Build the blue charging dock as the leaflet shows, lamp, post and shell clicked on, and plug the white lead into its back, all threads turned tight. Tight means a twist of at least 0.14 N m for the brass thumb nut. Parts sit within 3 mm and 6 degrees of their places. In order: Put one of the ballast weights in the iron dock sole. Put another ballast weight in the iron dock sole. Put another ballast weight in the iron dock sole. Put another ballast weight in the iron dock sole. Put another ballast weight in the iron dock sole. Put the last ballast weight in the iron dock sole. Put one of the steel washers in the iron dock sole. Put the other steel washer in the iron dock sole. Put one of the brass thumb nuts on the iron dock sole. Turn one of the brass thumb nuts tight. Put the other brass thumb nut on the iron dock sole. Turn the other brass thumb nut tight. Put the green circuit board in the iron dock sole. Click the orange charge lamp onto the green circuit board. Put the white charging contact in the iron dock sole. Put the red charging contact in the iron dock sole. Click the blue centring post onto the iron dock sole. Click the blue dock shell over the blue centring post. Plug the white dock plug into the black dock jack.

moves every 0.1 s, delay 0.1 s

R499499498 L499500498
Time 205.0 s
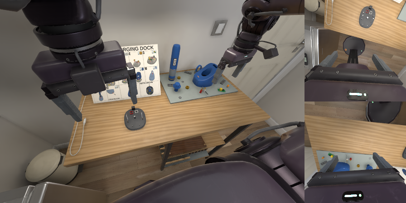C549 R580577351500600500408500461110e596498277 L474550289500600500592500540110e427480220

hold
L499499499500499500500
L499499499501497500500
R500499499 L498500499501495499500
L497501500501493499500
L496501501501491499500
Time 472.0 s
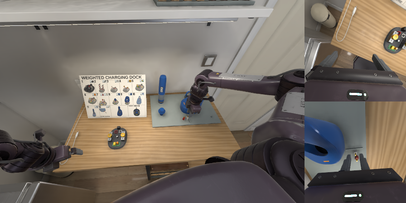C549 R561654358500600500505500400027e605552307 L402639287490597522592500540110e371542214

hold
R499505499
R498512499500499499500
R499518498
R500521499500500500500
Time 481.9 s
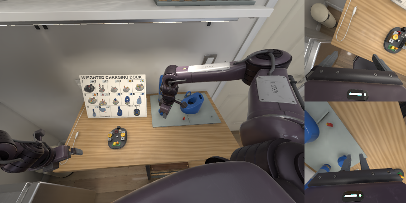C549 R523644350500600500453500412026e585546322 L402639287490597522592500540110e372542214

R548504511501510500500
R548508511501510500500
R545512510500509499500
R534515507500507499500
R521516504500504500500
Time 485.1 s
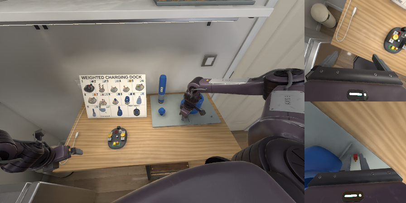C549 R555664357500600500433500426026e599555312 L402639287490597522592500540110e372541214

hold
hold
hold
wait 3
R500495499
R498489498500499500500
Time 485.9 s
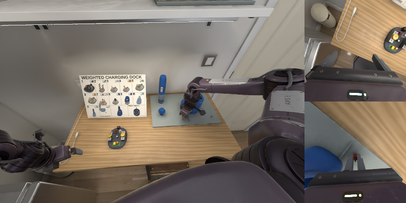C549 R555664357500600500433500426011e599555312 L402639287490597522592500540110e372541214

R487481496500497500500
R474476494500495500500
R461480491500493500500
R451487490500491500500
R448492489500489500500e468497522
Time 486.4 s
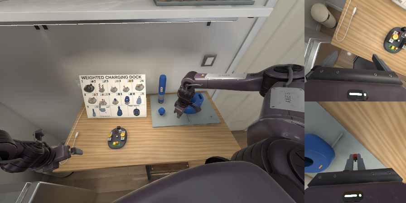C549 R541655354500600500440500420011e597552314 L402639287490597522592500540110e371541214

R447494489500489500500e464495523
R448496488500490500500e462497522
R449497487500490500500e459501519
R448497487500489501500e456501516
R448497488500489501500
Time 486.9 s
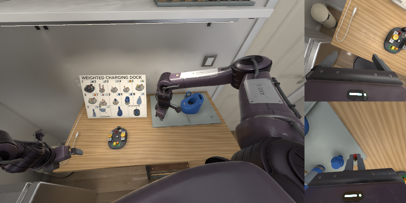C549 R512653348501600500457500410011e578551326 L402639286490597522592500540110e372541214

R448495488500490501500
R449495487500491500500
R449495487501491500500
R449495486501491500500e450500502
R449495486500490501500e450497498
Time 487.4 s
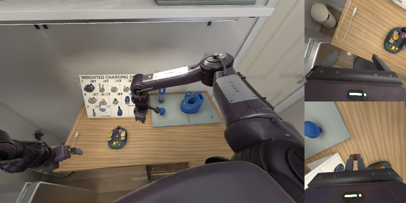C549 R483650341500600501475501403011e553552331 L402639286490597522592500540110e372541213

R449496487500490501500
R449499488500490500500
R450501488500489500500
R451507489501489501500
R455513490501490501500
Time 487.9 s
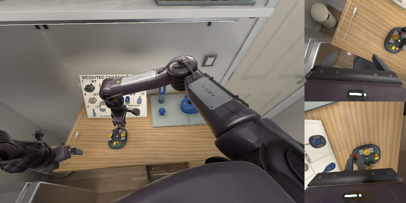C549 R454650335500600500495500400011e525553327 L402639286490597522592500540110e372541214

R469519493500492501500
R484521496500496501500
R496516499
R501509500
hold
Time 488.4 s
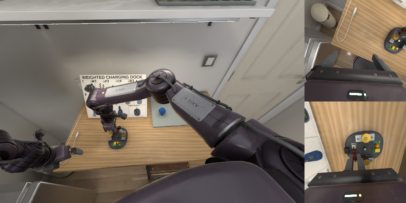C549 R442660333500600500504500400011e509560319 L402639287490597523592500540110e373541214

R502500499
hold
hold
hold
hold
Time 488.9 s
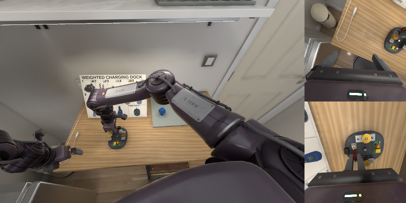C549 R442660332500600500504500400011e509560319 L402639287491597523592500540110e373541214

R503499500500499500500
R504499500
hold
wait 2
R502501500500501500500
R502503500500502500500
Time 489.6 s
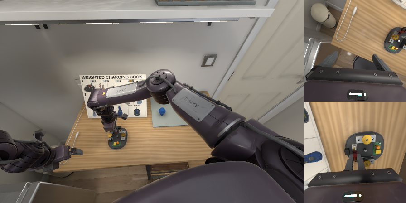C549 R442660333500600500505500400011e509560319 L402639287490597523592500540110e372541214

R502504499
R502503499
hold
hold
hold
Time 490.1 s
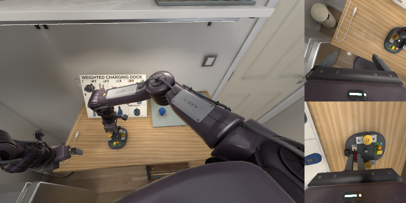C549 R442662333500600500503500400011e509561319 L402639287490597523592500540110e372541214

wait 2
R502501499499500500500
R502503499
R502504499
R502504499
R502503499
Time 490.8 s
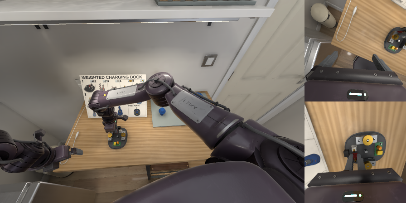C549 R442664333500600499504499400011e509562318 L402639287491597523592500540110e373541214

hold
R502500499
hold
R502500499500500500510
R502500499500500500508
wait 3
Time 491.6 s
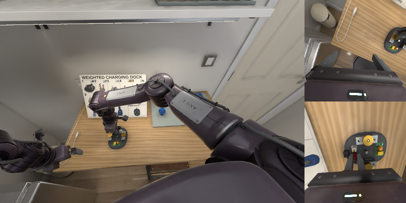C549 R442664333500600499503499400018e508563318 L402639287490597523592500540110e372541214

hold
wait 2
R502485500e499489501
R503471500
R510467504
R521470507
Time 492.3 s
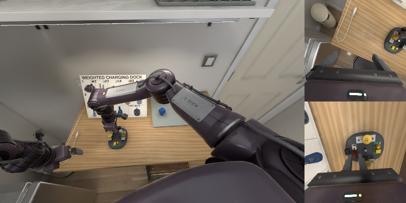C549 R443659333500600499504499400019e510559319 L402639287491597522592500540110e373541214

R532476513
R541482517500499500505
R544487519e537486514
R544489519500500500513
R544491518
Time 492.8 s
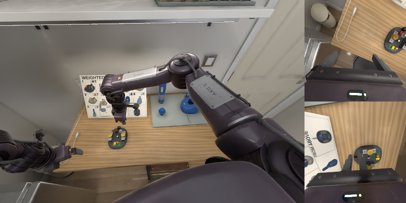C549 R460647341500600500504500400019e528550328 L402639287490597522592500540110e372542214

R545492518500500499513
R545492520
R544492520500499500507
R545493520
R545493520500499500503e531491497
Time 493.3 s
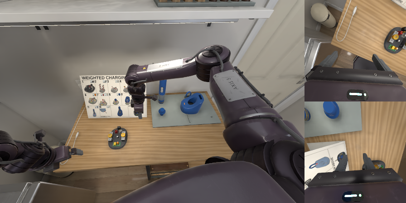C549 R484643352500600500505500400049e550546331 L402640286491597523592500540110e372542214

R544496520
R544498520500499500500
R544502520
R542507519500499499500
R531512514
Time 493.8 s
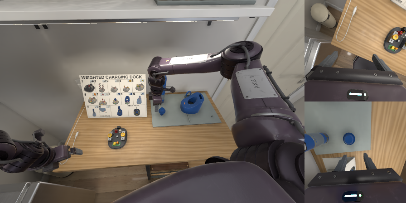C549 R508640363500600500507500400052e568543329 L402638287490597523592500540110e372541213

R519516509
R509513504
R502507500
hold
hold
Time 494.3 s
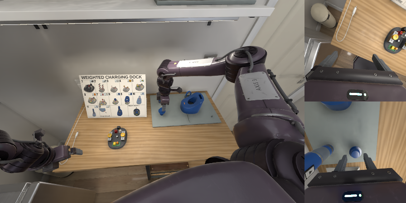C549 R517647368500600500507500400052e571546328 L402639286490597522592500540110e372541213

hold
hold
hold
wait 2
R499500498
hold
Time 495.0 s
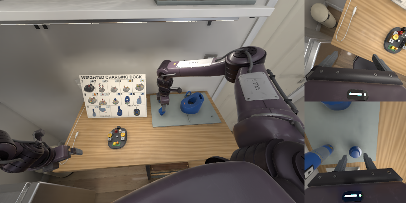C549 R517647368500600500507500400052e571546328 L402639286490597522592500540110e372541213

hold
hold
R501504500
R501510500500500501500
R501516499e495507502
R501519499e492507503
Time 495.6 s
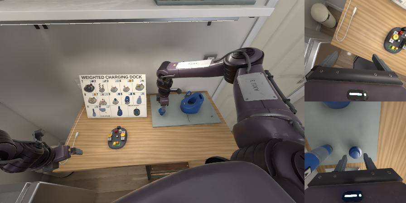C549 R517650368500600500507500400052e571547328 L402639286490597522592500540110e372541213

R501515499
R501508499
R501504498
hold
hold
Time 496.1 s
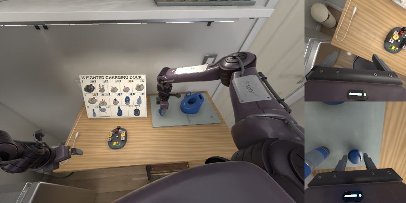C549 R517657368500600500507500400052e569551329 L402639286490597522592500540110e372542213

R501499499500500500460
R500499499500500500460
R500499499501500500460
hold
R501499499500500500461
hold
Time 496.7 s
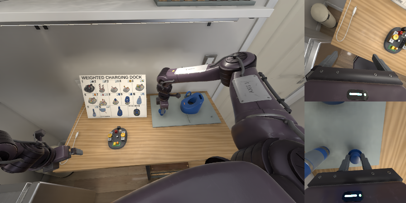C549 R517657368500600500507500400034e569550329 L402639286490597522592500540110e372542213

hold
hold
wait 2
R501494499
R499488498
R492480493
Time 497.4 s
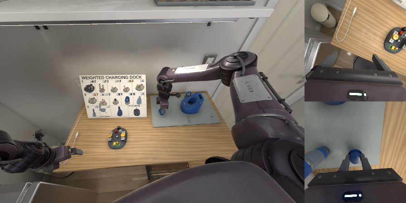C549 R517656368500600500507500400033e569550329 L402639286490597522592500540110e372542213

R483476487
R472478480500501500500
R464483475e480492504
R461488473
R460490473
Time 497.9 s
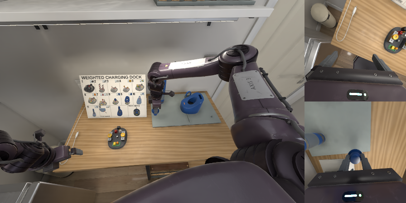C549 R503645359500600500506501400033e565545329 L402639286490597522592500540110e372541214

R460492473
R460494473
R460495473
R460496474e463500500
R460497474e462501498
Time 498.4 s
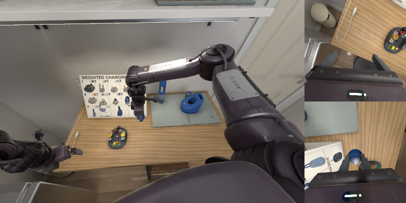C549 R480642344500600500506500400033e550546331 L402639286490597522592500540110e372542213

R459498474e460498495
R460501474e456495491
R460503475500501501500e457500489
R461508474e460508488
R464511476
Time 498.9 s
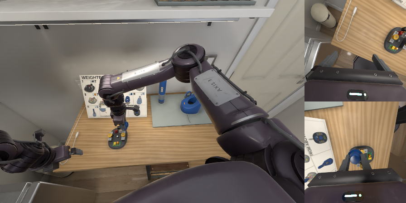C549 R457643330500600500505500400033e528544328 L402639287491597523592500540110e372542214

R473515482
R484516489
R494513495
R500508499500500500500
hold
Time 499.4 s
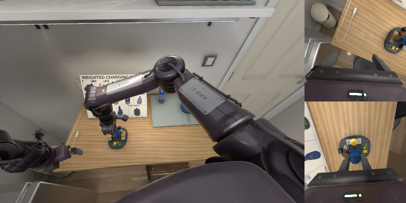C549 R446650324499600500505500400033e515551323 L402639287490597523592500540110e373541214

R502500499
hold
hold
hold
hold
R503499500
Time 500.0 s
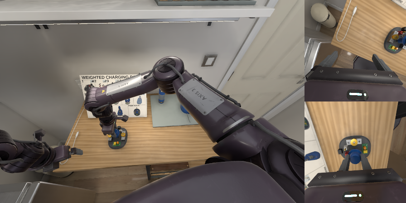C549 R446651324500600500505500400033e514551322 L402639287491597523592500540110e372541214

hold
hold
R502499499
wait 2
R501501499
R501503499
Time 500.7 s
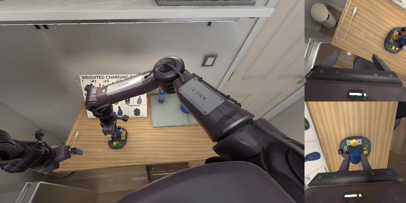C549 R446651324500600500505500400033e515551323 L402639287491597523592500540110e372541214

R502503499
R502502499
hold
hold
hold
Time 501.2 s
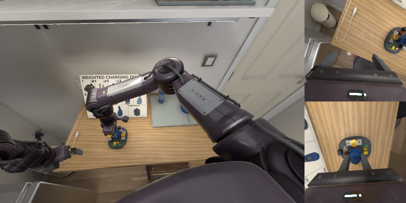C549 R446652324500600500505500400033e514552322 L402639287490597523592500540110e372541214

R501500500
hold
R502501500
R502503499
R502505499
R501505499
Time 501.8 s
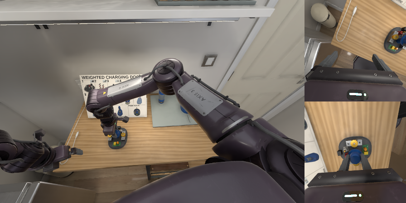C549 R446654324500600500505500400033e514553322 L402639287490597523592500540110e372541214

R501505499
R501504499
hold
hold
R502503500
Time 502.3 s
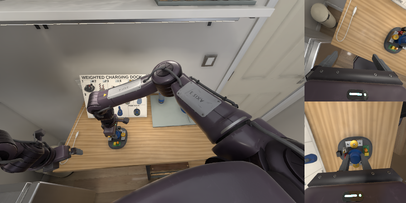C549 R446656324500600500505500400033e513554322 L402639287490597522592500540110e372541214

R502508500
R502508499
R502511499
hold
R501511499
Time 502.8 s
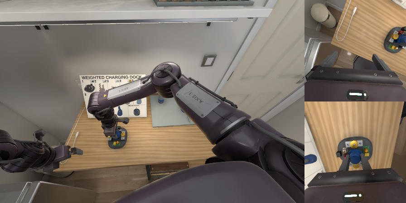C549 R445657325500600500505500400033e512555323 L402639287490597523592500540110e372542215

hold
hold
R502507500
R502502500500500500500
R501500500
R501499500
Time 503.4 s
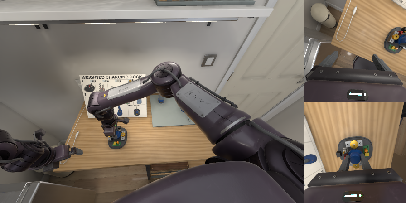C549 R446657324500600500505500400033e513555322 L402639287491597522592500540110e372541215

R501498500
R501497500
hold
hold
hold
R501498500
R501499500500500500510
R501499500500500500508
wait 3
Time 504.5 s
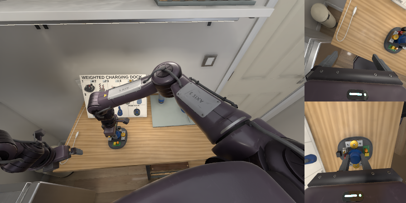C549 R446657324500600500505500400033e513555322 L402639287490597523592500540110e372541214

hold
hold
hold
hold
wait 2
R502488499
